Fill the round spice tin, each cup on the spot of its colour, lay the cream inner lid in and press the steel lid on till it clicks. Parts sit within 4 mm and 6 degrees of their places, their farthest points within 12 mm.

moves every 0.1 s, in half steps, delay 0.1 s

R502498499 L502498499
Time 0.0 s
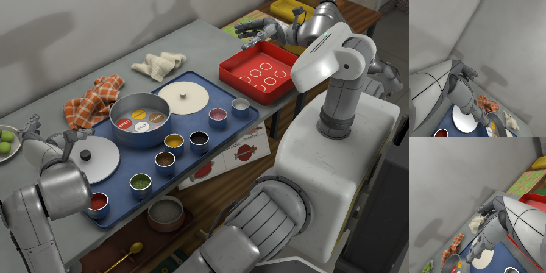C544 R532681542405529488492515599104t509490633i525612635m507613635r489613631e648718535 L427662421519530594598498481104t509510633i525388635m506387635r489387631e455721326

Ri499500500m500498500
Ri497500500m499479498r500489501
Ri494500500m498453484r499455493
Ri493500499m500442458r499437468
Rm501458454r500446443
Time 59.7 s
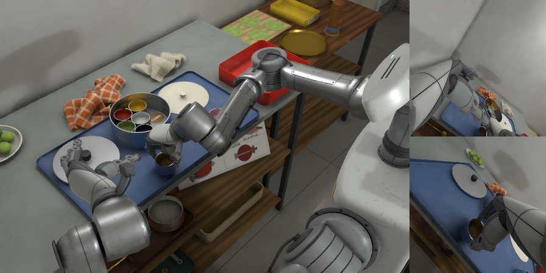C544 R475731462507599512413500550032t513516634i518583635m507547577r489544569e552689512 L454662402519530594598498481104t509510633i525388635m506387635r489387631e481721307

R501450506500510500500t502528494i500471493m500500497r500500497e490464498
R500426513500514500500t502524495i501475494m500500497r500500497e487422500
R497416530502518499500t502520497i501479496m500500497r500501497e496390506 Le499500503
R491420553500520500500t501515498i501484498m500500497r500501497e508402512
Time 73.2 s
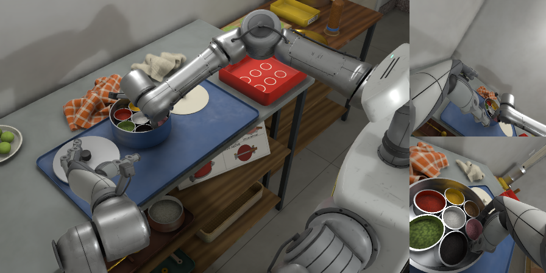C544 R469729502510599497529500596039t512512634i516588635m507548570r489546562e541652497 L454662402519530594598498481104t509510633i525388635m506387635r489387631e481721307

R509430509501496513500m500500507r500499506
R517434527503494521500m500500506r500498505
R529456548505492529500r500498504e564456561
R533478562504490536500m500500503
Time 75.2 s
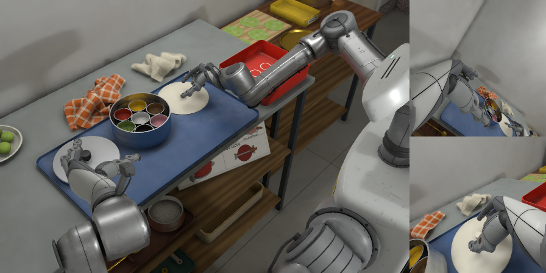C544 R487729543423564500500500600038t512513634i516588635m507547580r489544571e607677542 L454661402519530594598498481104t509510633i525388635m506387635r489387631e481721307

hold
hold
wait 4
R499498498
hold
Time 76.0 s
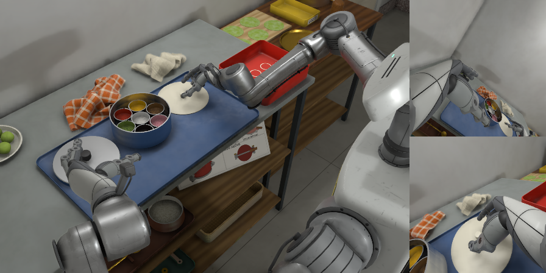C544 R487730543423563500500500600038t512513634i516588635m507547580r489544571e607677542 L454662402519530594598498481104t509510633i525388635m506387635r489387631e482721307

R502498499
hold
Ri500498500
R502510499t500503500i500495500e502520499
R502522499t501506500i500491500e501538497
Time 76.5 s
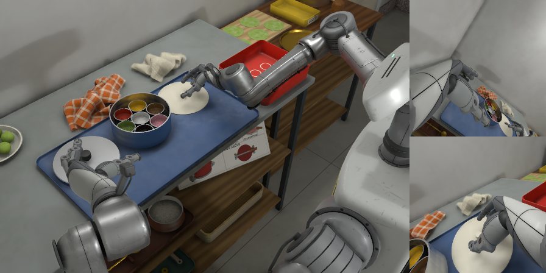C544 R487730543423563500500500600038t512513634i516587635m507547580r489544571e607677542 L454662402519530594598498481104t509510633i525388635m506387635r489387631e482721307

R503528501t501509500i500490500e503542496
R503524501t501509500i500490500e503536496
R502516499t501508500i500495500e503532496
R502506499t500500501i500499500e501522497
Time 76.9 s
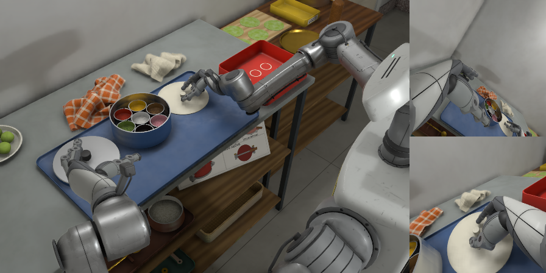C544 R487736543423563500500500600021t514524634i516575636m507547580r489544571e608687541 L454662402519530594598498481104t509510633i525388635m506387635r489387631e481721307

Rt500506499i501489498m500500499r500500499
Rt500499500i500498500m499500500r500500501
Rt501503500
Rt500506499i500497499r499500500
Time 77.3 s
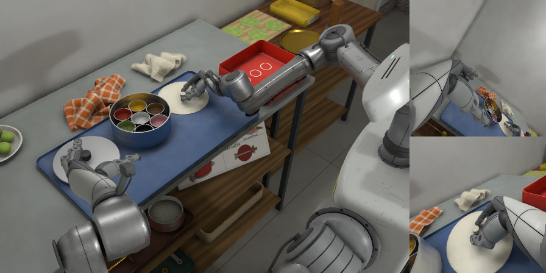C544 R487736543423563500500500600017t515526634i517570635m507547580r489543571e608688541 L454662402519530594598498481104t509510633i525388635m506387635r489387631e481721307

Rt501517496i502485495m500500497r500500497
Rt500501500i500502500m501500500r500500499
Ri499506502r500500501
Rt500507499i501494499m500499500r500500501
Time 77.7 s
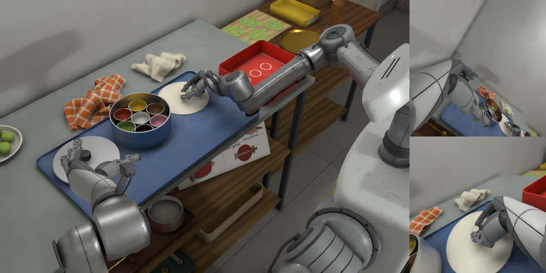C544 R487736543423563500500500600009t516532633i517568634m507547579r489543570e608688541 L454662402519530594598498481104t509510633i525388635m506387635r489387631e481721307

Rt502523493i503477492m500500496r500500497
Rt504534486i506466485
Rt500504500i500498500m500500501r500500501
Rt501517495i502486495m500500501r500501500
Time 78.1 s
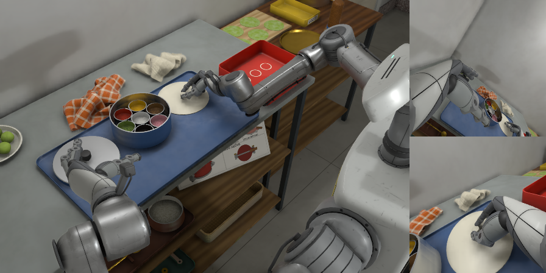C544 R487736543423563500500500600005t516535633i517565634m507547578r489543569e608688541 L454662402519530594598498481104t509510633i525388635m506387635r489387631e481721307

Rt503529488i505474488m500500497r500501497
Rt503532486i506470486m500500497r500500497
R502496499t503533486i506469485m500500497r500500497
R502480499t503532486m500500497r500501497e502506499
R502460499t503532486r500501497e506508499
